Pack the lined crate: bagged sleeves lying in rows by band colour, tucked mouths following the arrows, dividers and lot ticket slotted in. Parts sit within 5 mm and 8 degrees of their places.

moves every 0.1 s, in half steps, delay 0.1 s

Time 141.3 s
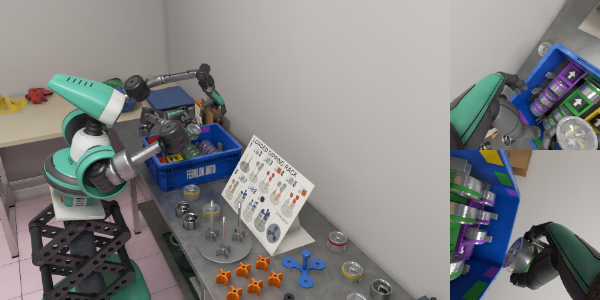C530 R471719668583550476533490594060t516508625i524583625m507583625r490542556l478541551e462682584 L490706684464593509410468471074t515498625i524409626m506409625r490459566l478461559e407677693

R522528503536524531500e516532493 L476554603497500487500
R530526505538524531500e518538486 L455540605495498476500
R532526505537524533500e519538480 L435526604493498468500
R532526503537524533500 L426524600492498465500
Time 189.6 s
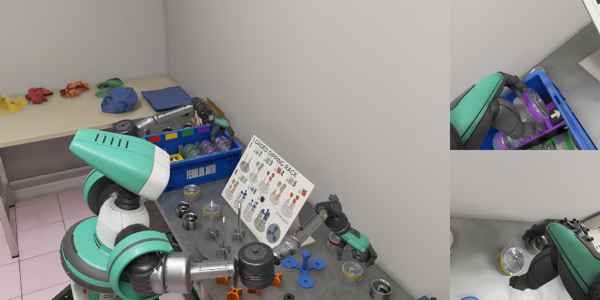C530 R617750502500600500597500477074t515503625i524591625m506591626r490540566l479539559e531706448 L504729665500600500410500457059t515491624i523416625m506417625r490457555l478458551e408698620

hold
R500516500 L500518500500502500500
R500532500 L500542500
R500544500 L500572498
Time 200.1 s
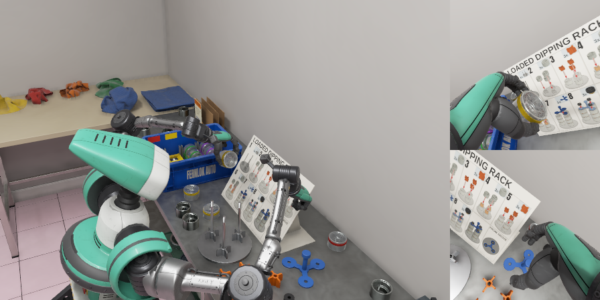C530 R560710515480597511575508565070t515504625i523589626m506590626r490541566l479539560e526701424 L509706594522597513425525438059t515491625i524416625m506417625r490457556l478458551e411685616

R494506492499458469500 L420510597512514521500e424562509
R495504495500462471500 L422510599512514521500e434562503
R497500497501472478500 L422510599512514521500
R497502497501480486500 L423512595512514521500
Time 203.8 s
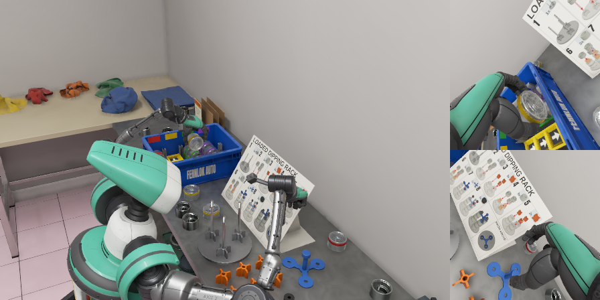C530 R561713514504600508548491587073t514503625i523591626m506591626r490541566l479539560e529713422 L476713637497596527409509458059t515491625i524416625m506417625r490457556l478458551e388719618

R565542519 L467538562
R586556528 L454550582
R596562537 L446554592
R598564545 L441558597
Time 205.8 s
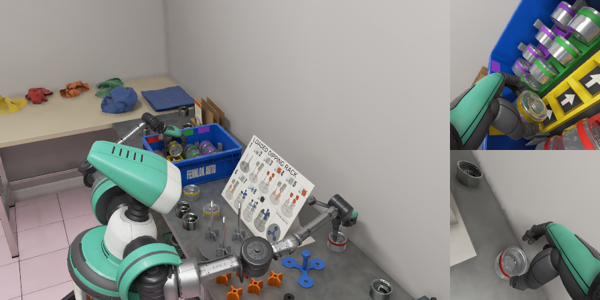C530 R613752541504600507548492587074t514503625i523591626m507591626r490541566l479539560e532720472 L448749686497596527410509458059t515491625i524416625m506417625r490457556l478458551e372735610

R500542498 L495534505
R500534498502500498500 L497528503
R500520500t501501500i500499500m500498500 L500516500t501472496i499514499m500514497
R500508498t501503500i500497500m500495500 Lt500491500i500505500m500505500
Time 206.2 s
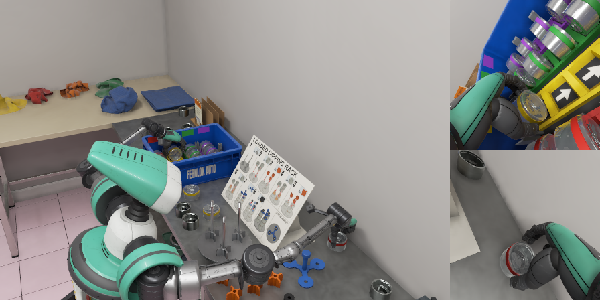C530 R614760541505600508548491587073t515503625i523591626m507591626r490541566l479539560e534726469 L447755687497596527410509458059t515491625i524416625m506417625r490457556l478458551e371736609

L498500498500498500500t500501500i500499500m500499500
Rt500503500i500497500m500495500 Lt500501500i500499500m500499500
Rt500504500i500497500m500495500 Lt500501500i500497500m500498500
Ri500497500m500495500 Lt500502500i500497500m500497500
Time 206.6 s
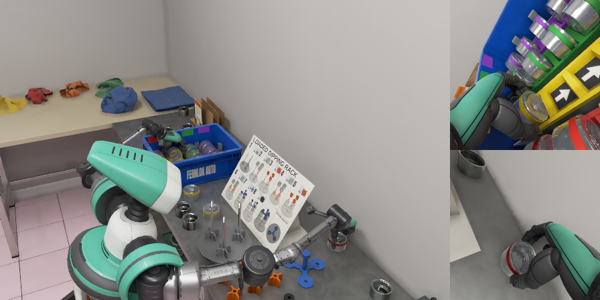C530 R614760541505600508548491587065t515506625i523587626m507586626r490541566l479539560e534726469 L447755687497596527410509457063t515493625i524414626m506416626r490457556l478458551e371736608

Rt500503500i500497500m500500499 Lt500505500i500496500m500496500r500501501l500501501
Rt500498500i500497500 Lt500502500i500498500m500498500r500501502l500500503
Ri500497500 L500498500i500501500r500502506l500501503
Rt500503500i500500499m500497500 Lt500498500r500501504l501502506
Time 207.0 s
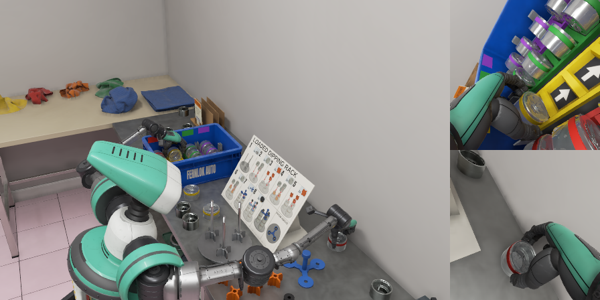C530 R614760541505600508548491587065t515506625i523585626m507586625r490541566l479539560e534726469 L447755687497596527410509457069t515496625i524411626m506413626r490458558l478459553e371736609

Rt500512500i500496500m500494500r500500497l500501498 Li500501500r500502506
Rt501519499i500493500m500491499l501500497 Lt500498500r500501505l500500503
R498496500t501519498i499492500m500490498l501501497 Ll500500502
R500490500t501519498i499491499m499489498r500500497l501501497 L500490498
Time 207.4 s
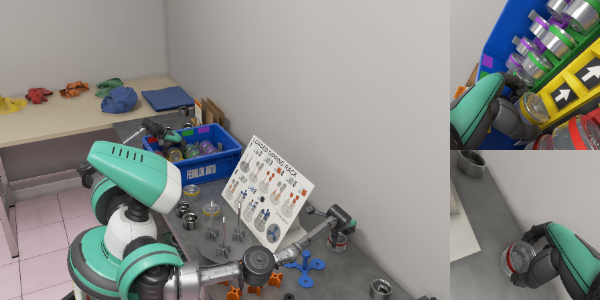C530 R614760541505600508548491587061t515509625i524584626m507585625r490541564l479539557e534726469 L447755687497596527410509457067t515495625i524413626m506413626r490460565l478460558e371736609

R498478500500500502500i499490499 L501478496r500500501
R491458494501506504500r500500497l500500498 L505460487l501500501
R479444483500512508500r499500497l500500498 L513446472500502500500
R466434468500522516500 L527440447
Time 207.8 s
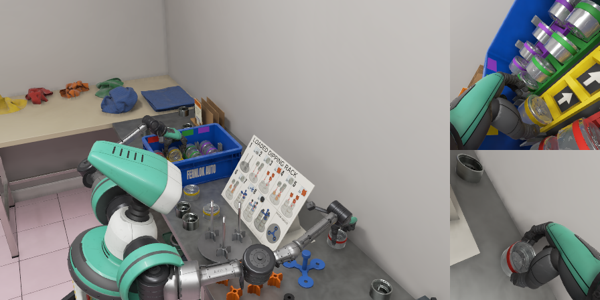C530 R612754539502600508552493585060t515509625i523584625m506584625r490541560l479540554e534724466 L449748684497596527410509458066t515494625i524413626m506413626r490460566l479461559e371735609

R453430456500532525500t500519498r500501497l500501498e509474426 L542440424498504500500e511496507
R443430446500540529500 L554442410496504501500e514494511
R435434442501542533500 L557444402496504501500e519488515
R429430445500544535500i499491500r500501498l500501499 L560448399496504501500
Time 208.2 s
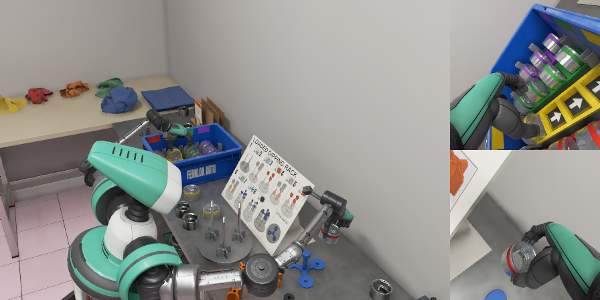C530 R602742531487599509570502572060t515509625i523584625m506584625r490541558l479541552e535720454 L457738669497597526409508459066t515494625i524413626m506413626r490460566l479461559e373734611

R422426447500544535500 L560448399496504499500
R415422452501544533500 L560448399496504499500
R411422457500542535500 L560448399494504499500
R411422467500542535500e487466466 L560448399494506501500
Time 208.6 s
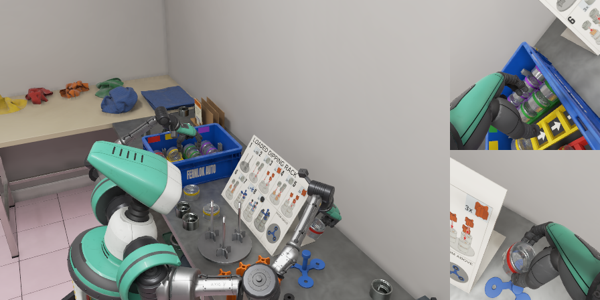C530 R582726520466592519587523544060t514509625i523584626m506584625r490542556l478542551e534714439 L471726645498597523408507462066t515494625i524413626m506413626r490460566l479461559e380727615

R415422478500542535500 L560450399492510500500
R421428504500544535500 L562448399488514499500
R429434531500544535500 L564450402484518498500
R439442560500542535500 L565450406482522500500e561440510
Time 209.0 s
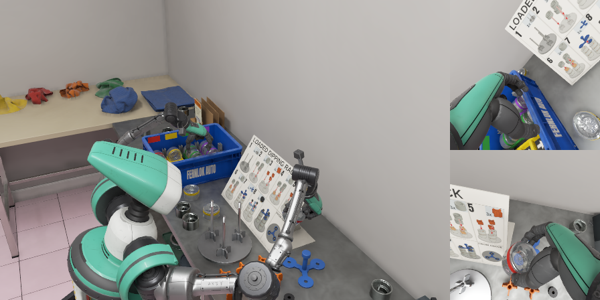C530 R565711521453582533588544516060t514509625i523584626m506584625r490542556l478542551e532707439 L484715623499599516405504470066t515494625i524413626m506413626r490460566l479461559e392717620

R448446576500542535500 L566452409480524499500e560442506
R457454572500536529500 L560454417482522500500e559448501
R465468555501528523500 L553464428484518500500e556458498
R478478534501518515500 L540470450490512500500
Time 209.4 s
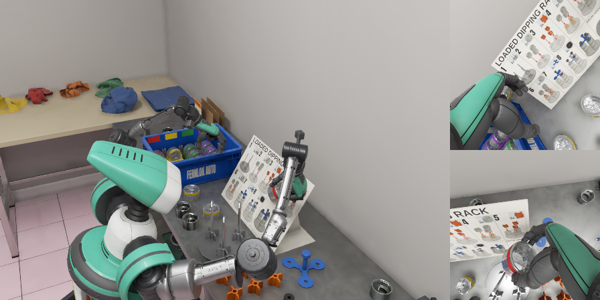C530 R556702536447571546578562494060t514509625i523584626m506585625r490542556l478542551e531700452 L496707605499600503401500485066t515494625i524413626m506413626r490460566l479461559e405706620

R488486516500510508500 L524480469494508499500
R495492505 L509492486
R498494502502500500500
hold
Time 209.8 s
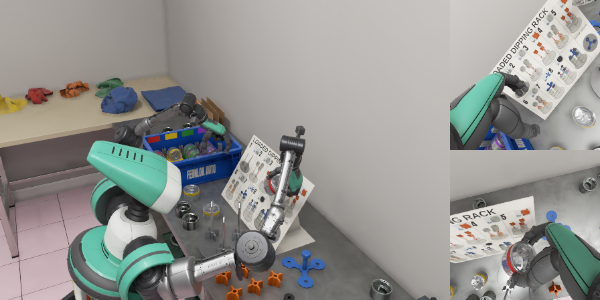C530 R554700538447569549576565491060t514509625i523584626m506585625r490542556l478542551e530699455 L500704601500600500401500489066t515494625i524413626m506413626r490460566l479461559e409703619

L498498500
hold
R498498500
L498500500
hold
L498500502
hold
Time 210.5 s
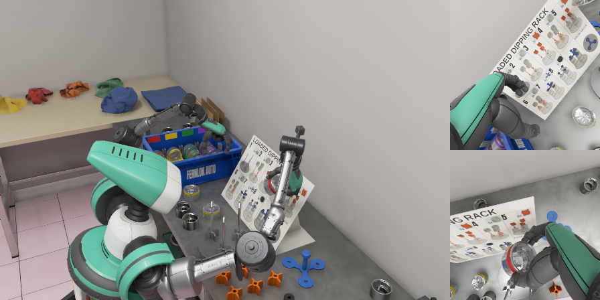C530 R554700539447569549576565491060t514509625i523584626m506585625r490542556l478542551e531699454 L499704601500600500401500489066t515494625i524413626m506413626r490460566l479461559e409703620

L498500500
hold
R500500498 L498502500
Re499494496 Le492492498
R500500500e496486491 L500502500e486482497
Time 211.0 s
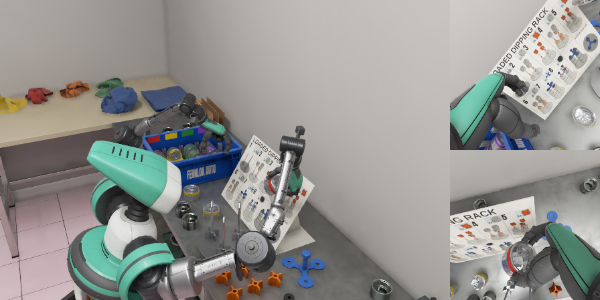C530 R554700538447569549576565491060t514509625i523584626m506585625r490542556l478542551e531699454 L499705601500600500401500489066t515494625i524413626m506413626r490460566l479461559e408704620

Re494478488 Le482474496
Re493478486 Le480472497
R498498498e493476486 L498500500e480470497
Re492476488 L498498500e481472496
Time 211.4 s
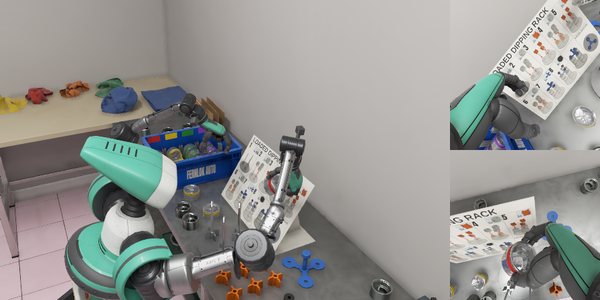C530 R554700539447569549576565492060t514509625i523584626m506585625r490542556l478542551e529694451 L499704601500600500401500489066t515494625i524413626m506413626r490460566l479461560e404697619

R500500498e494482490 Le484478496
R500498498t503519498m501489498r499501499e497490495 L500500500
R500492500
hold
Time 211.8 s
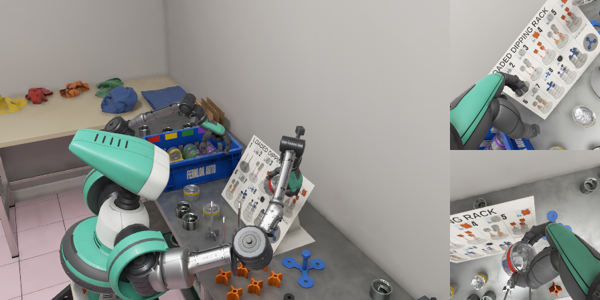C530 R554700539447569549576565492060t514509625i523584626m506585625r490542556l478542551e528692450 L499704601500600500401500489066t515494625i524413626m506413626r490460566l479461559e402694618

hold
hold
hold
hold
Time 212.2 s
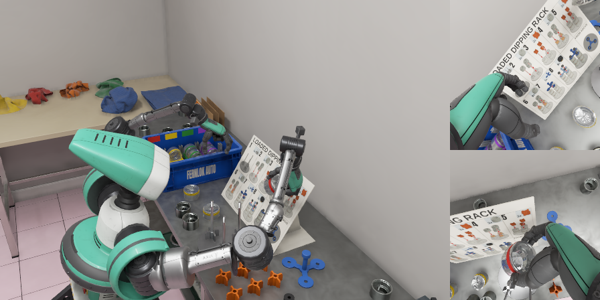C530 R555700539447569549576565491060t515509625i523584626m506585625r490543556l478542551e528692450 L499705601500600500401500489066t515494625i524413626m506413626r490460566l479461560e402694618

B500503500
B500509500
B500515500
B500521500
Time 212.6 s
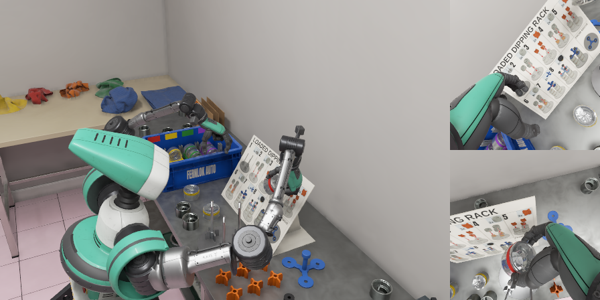C530 R554700540447569549576565491060t515509625i523584626m506585625r490543556l478542551e528692451 L499704602500600501401500489066t515494625i524413626m506413626r490460566l479461560e402694620

B500527500
Rt501518498i499490499 B500532500
B500537500
B500542501
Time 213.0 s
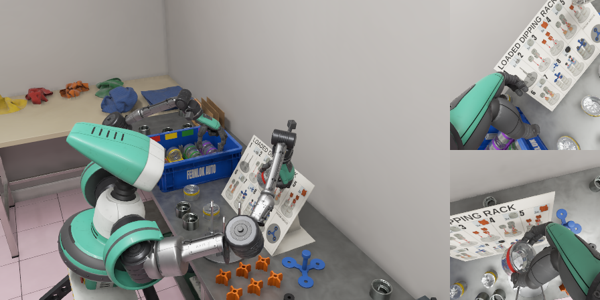C530 R547700553447569549576565491060t515509625i523584626m506585625r490543556l478542551e521692465 L492704615500600501401500489066t515494625i524413626m506413626r490460566l479461560e395694633

B500547501
B500551501
B500555500
B500558500
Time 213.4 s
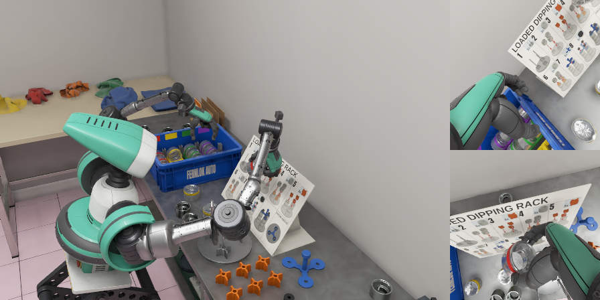C530 R538700572447569549576565492060t515509625i523584626m506585625r490543556l478542551e512692484 L483704634500600500401500488066t515494625i524413626m506413626r490460566l479461560e386694652

B500561500
B499564501
B499566501
B500567501
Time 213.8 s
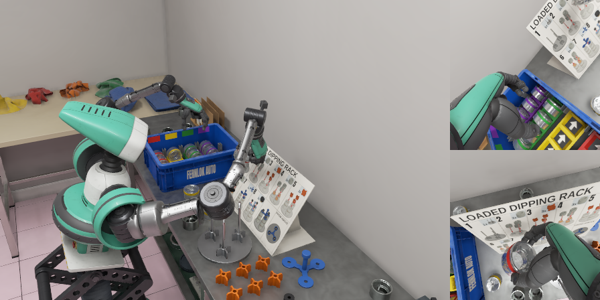C530 R526700596446569549576565492060t515509625i523584626m506585625r490543556l478542551e500692508 L471704658500600500401500488066t515494625i524413626m506413626r490460566l479461560e373694675

B500568500
B500569500
B500569501
B500568501
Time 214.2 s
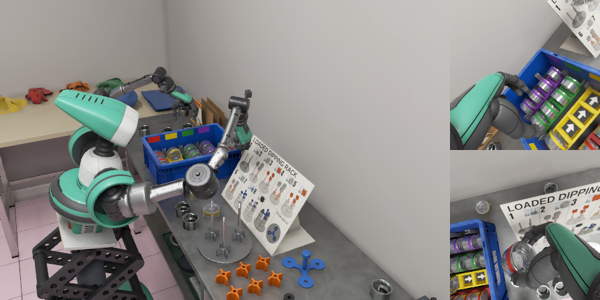C530 R513700622446569548576565492060t515509625i523584626m506585625r490543556l478542551e487692533 L458704684500600500401500488066t515494625i524413626m506413626r490460566l479461560e360694701

B500566501
B500565500
B500563500
B500560500
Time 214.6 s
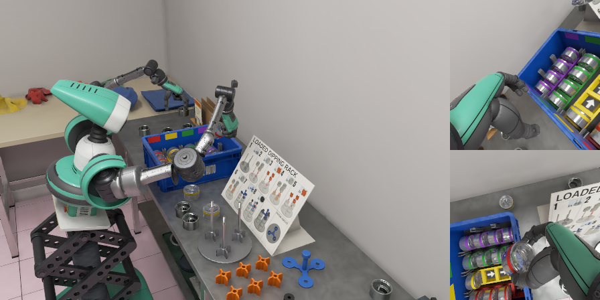C530 R502700644446569548576565492060t515509625i523584626m506585625r490543556l478542551e478692552 L447704706500600500401500488066t515494625i524413626m506413626r490460566l479461560e351694719

B500557501
B500553501
B500549501
B500545500
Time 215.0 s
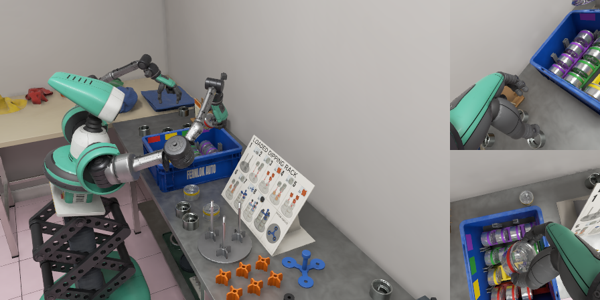C530 R490700668446569548576564492060t515509625i523584626m506585625r490543556l478542551e465692579 L435704729500600500401500488066t515494625i524413626m506413626r490460566l479461560e338694746

B500541500
B500535500
B500529501
L501498496500500500500 B500524500
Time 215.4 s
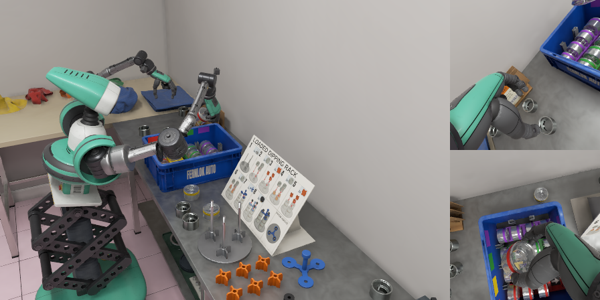C530 R484700680446569548576564492060t515509625i523584626m506585625r490543556l478542551e459692590 L428705742500600500401500488066t515494625i524413626m506413626r490460566l479461560e332694757

B500519500
B500513500
hold
L499498496
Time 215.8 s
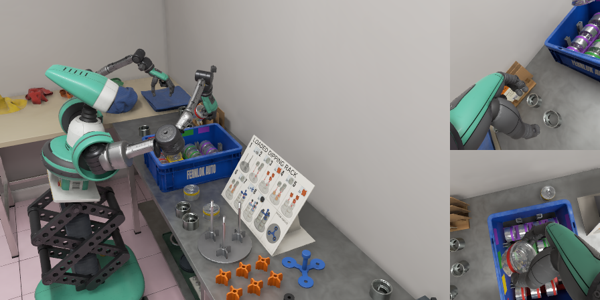C530 R481700687446569548576564492060t515509625i523584626m506585625r490543556l478542551e456692598 L425705748500600500401500488066t515494625i524413626m506413626r490460566l479461560e328694764

hold
hold
hold
hold
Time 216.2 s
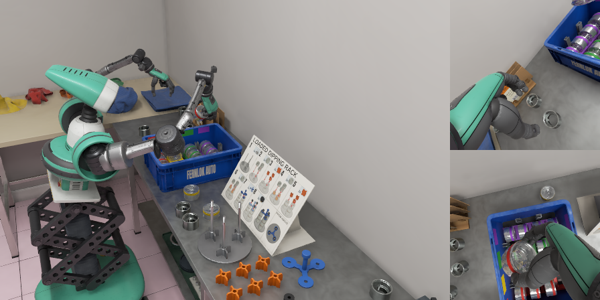C530 R481700685446569548576565492060t515509625i523584626m506585625r490543556l478542551e456692597 L425704747500600500401500488066t515494625i524413626m506413626r490460566l479461560e328694764

hold
hold
L501498496
R498496498 L504498491499496496500
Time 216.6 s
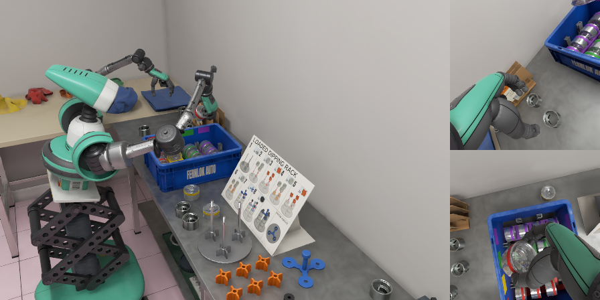C530 R481700686446569548576565492060t515509625i523584626m506585625r490543556l478542551e456692597 L425704748500600500401500488066t515494625i524413626m506413626r490460566l479461560e328694764

R495496495 L511496478496492491500
L526494459489484485500
R495496493 L539492439486474478500t500503500i500496500m500496500
L549492419482468471500t500504500
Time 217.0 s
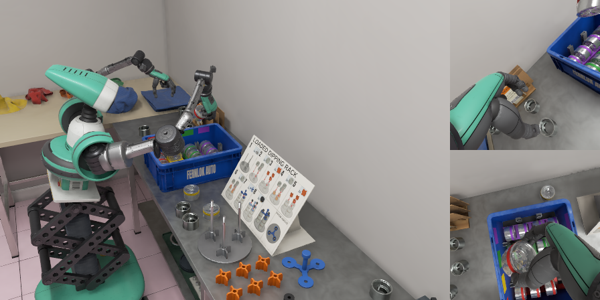C530 R480700685446569548576564492060t515509625i523584626m506585625r490543556l478542551e456692596 L431704739510599494403508476067t515494625i524412626m506412626r490460566l479461560e330694764

L556490410481464467500e528478496
L559490405479462464500e541466491
Rt500519498 L559490405479462464500
L559490403477462464500
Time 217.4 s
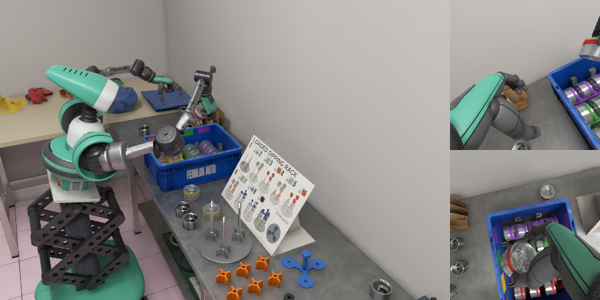C530 R480700685446569548576565492060t515509625i523584626m506585625r490543556l478542551e456692596 L442702722533594487415523453074t515498625i524409626m507409626r490460566l479461560e335689763

L559492403477462464500
L559494403477462464500e600452457
L559494405477462464500e608450443
L556492410479464466500e608456432
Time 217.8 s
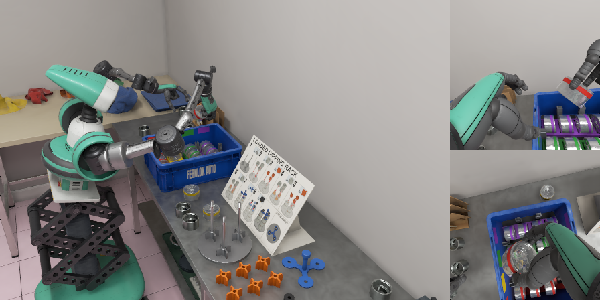C530 R480700685446569548576565492060t514509624i523584626m506585625r490543556l478542551e456692596 L457700700561578487442533425074t515498625i524409626m507409626r490460566l479461560e359678754

L549492421482468469500e601468427
Rt502518498 L536496441486476478500e573480441
L523498462491486486500
L510496484495494493500
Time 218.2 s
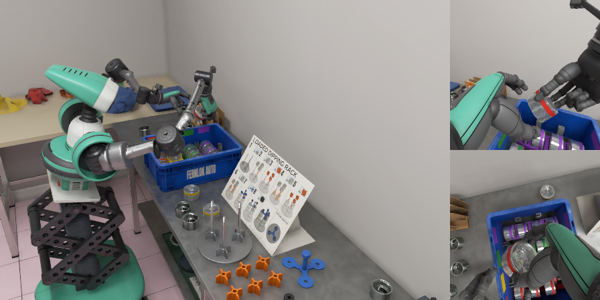C530 R480700685446569548576565492060t514509624i523584626m506585625r490543556l478542551e456692596 L465699687574566491461532414074t515498625i524409626m507409626r490460566l479461560e373673743

hold
hold
hold
Rt503519498 L498500500
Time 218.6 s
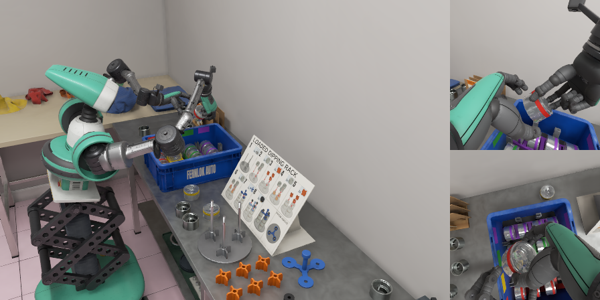C530 R480700685446569548576564492060t514509624i523584626m506585625r490543556l478542551e456692596 L466698686576565491463532413074t515498625i524409626m507409626r490460566l479461560e375673740

hold
L498500500
hold
L498500500
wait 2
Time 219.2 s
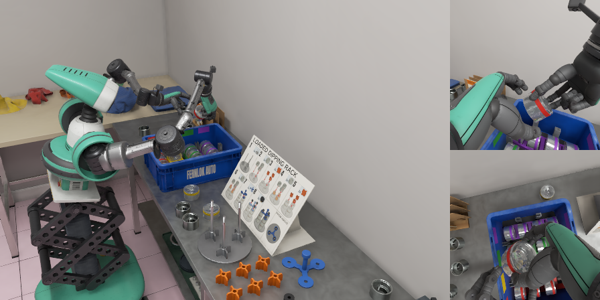C530 R480700685446569548576565492060t515509624i523584626m506585625r490543556l478542551e456692596 L466698686576565491463532413074t515498625i524409626m507409626r490460566l479461560e375673740

hold
L507500504501498504500
L519502508505496507500
L531510509506496510500
L536516506506496512500
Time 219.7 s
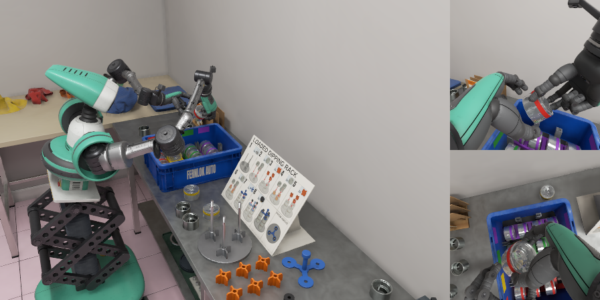C530 R480700685446569548576565492060t515509624i523584626m506585625r490543556l478542551e456692596 L467699687574567493463532413074t515498625i524409626m507409626r490460566l479461560e376673740

L530516503
L518512500t500499500i500502500m500502500
Lt500496500i500504500m500505500
L500502500i500504500
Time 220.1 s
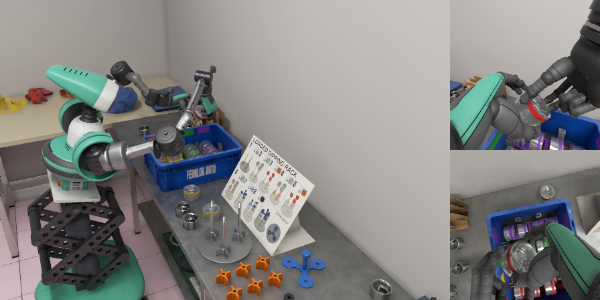C530 R480700685446569548576565492060t515509624i523584626m506585625r490543556l478542551e456692596 L474703688570571496463532413073t515498625i524410626m506410626r490460566l479461560e381675737

Li500504500m500505500
Lt500497500i500504500m500505500
Lt500497500i500504500m500505500
Lt500501500i500504500m500501500
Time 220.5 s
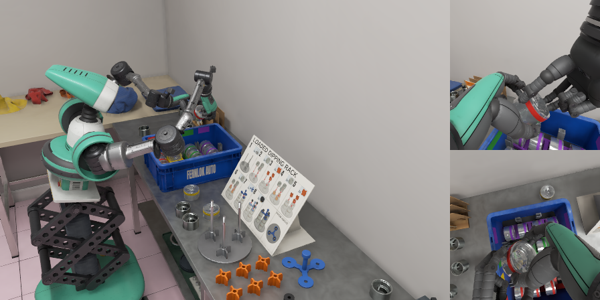C530 R480700685446569548576565492060t515509624i523584626m506585625r490543556l478542551e456692596 L474703688571571496463532413065t515494625i524414626m506415626r490460566l479461560e381675737

Lt500500499i500500499m500501499
Lt500486500i499505500m500507499r500500499l500500499
Lt501472497i499511499m500513497r500500497l500500497
R498498500500502500500t501514499i499493499m500491498 Lt502464495i499517499m499518496
Rt500505500i500498500m500497500 Lt502466494r500500497
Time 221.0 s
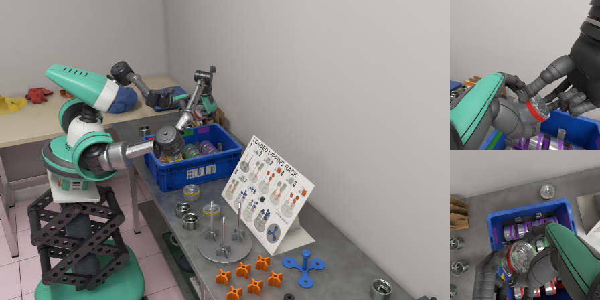C530 R480700685446569548576565492060t515509624i523584626m506585625r490543556l478542551e456692596 L474703688571571496463532413060t515492624i524416625m507417625r490460564l479461558e381675737

Rt500499500i500501500m500501500 Lt503464493i499519498m499520495r500500497l501499498
Rt500499500i500501500m500501500 Ll501499498
Rt500498500i500501500m500501500 Lr500500497l500499498
Rt500497500i500502500m500502500 Lr500500497l500500498
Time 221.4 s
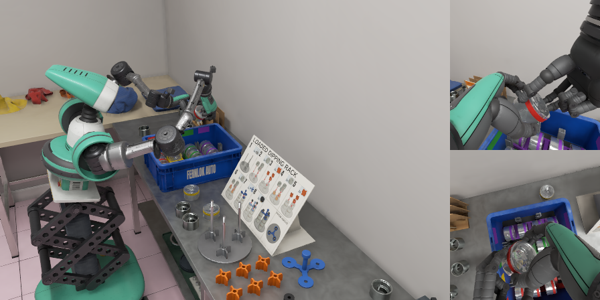C530 R480700685447569549576565491064t515508624i524586625m506587625r490543556l478542551e456692596 L474703688571571496463532413059t514492625i524417626m506418625r491460561l479460555e381675737

Rt500496500i500503500m500503500
Lr499499497l500500498
R500498498
R504494493500498500500
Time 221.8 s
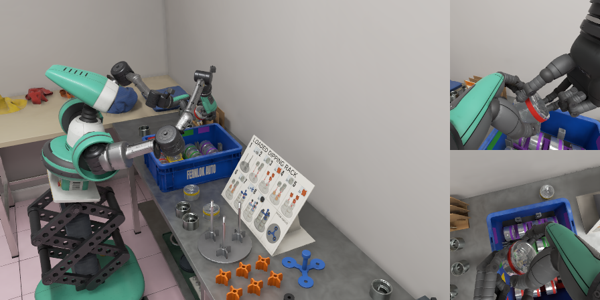C530 R480700685447569549576565492071t515504625i524589625m506590625r490543556l478542551e456692596 L474703688570571496463532413059t514492625i524418626m506418625r490460558l479460553e381675737

R507492485500496498500m500499500r500499501l500499501 L497496497r500499499l500499499
R513496470501488494500r500499502l500500503 L494500490501502504500
R517504453501480488500t500498500i500502500m500501500r500498506l501498505 L487508476500506510500
R518520432502468482500r500499504l500499503 L477522456500512518500r500498499e504494491
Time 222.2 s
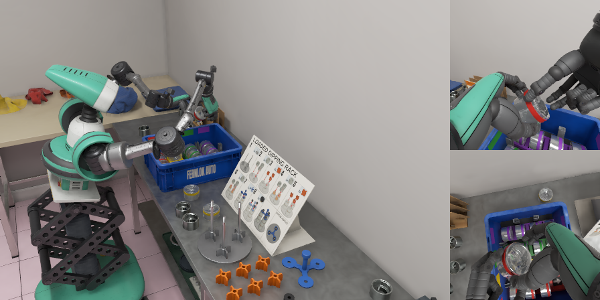C530 R482699681446570546578562496071t515504625i524589625m506590625r490542557l478541553e456692594 L473704687569572496461532414059t514492625i524418626m506418625r490459556l478459552e381675737

R515534419503458476500l501497504 L467536439502520529500e507494487
R515544409504454474500r500498503 L463540430502526537500e512498484
R513546407504452474500r500498503l501499503 L463540430501528541500
R514550403502452474500r500499503 L470534444500530543500
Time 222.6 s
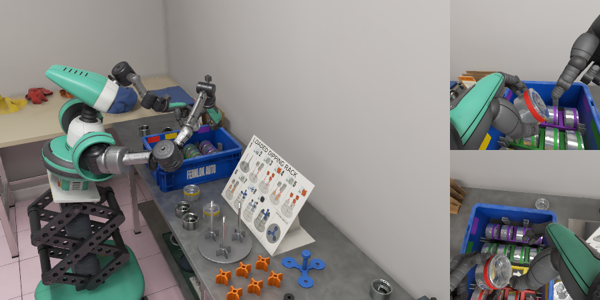C530 R486709660448580530585546526074t515502625i524591625m506591625r490539563l479538558e455701575 L465713673546588487440520423059t514492625i524418626m506418625r490457556l478458551e384674733

R514550396502450474500e470532407 L475526457500530545500
R514552393502450474500r500501502l500501501 L481520467499530547500
R515552391504450474500 L481520467500530545500
R515556389504452472500 L481528459500530543500
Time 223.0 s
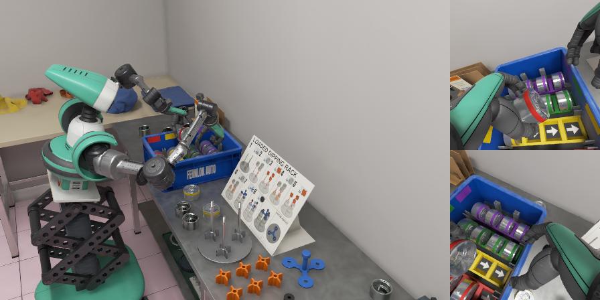C530 R488719641456588516580531552074t515502625i524591625m506591625r490540565l478539559e450706560 L460719665516597481423500436059t514492625i524418626m506418625r490457556l478458551e387676731

R515554391504452472500 L480534446501528539500
R506554403502450474500 L478546427500524535500
R494554419502450474500 L474556416501520531500
R474554445502450472500 L472560416500518527500e539520437
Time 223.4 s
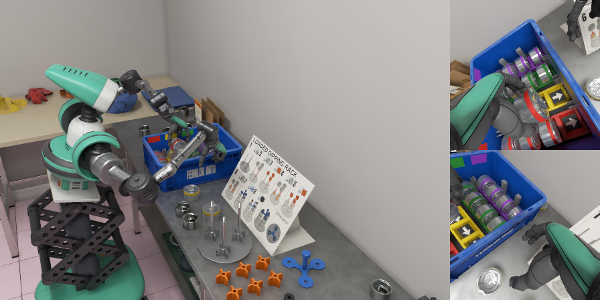C530 R490732617473596504558513580074t515502625i524591625m506591625r490540566l478539560e435712541 L453729650482597483415476453059t515492625i524417626m506418625r490457556l478458551e396682721

R455552471504452472500 L474558426499514520500
R440552494504452474500 L481548448501510513500
R435552506503454476500 L488534471501506506500
R442546509503462480500 L494516488500502502500
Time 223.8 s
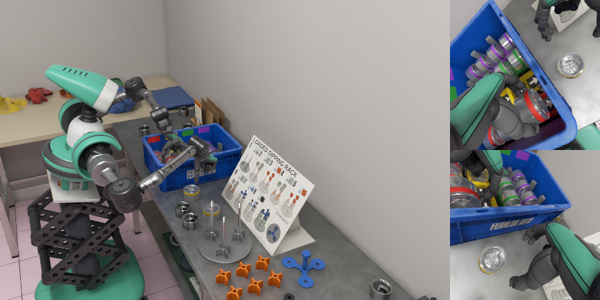C530 R482742614489599500533503594074t515502625i524591625m506591625r490540566l478539560e426711534 L448739639470594486415467459059t515492625i524417626m506418625r490457556l478458551e401685713

R455538508502470484500
R472526504502482490500
R487516501501492496500
hold
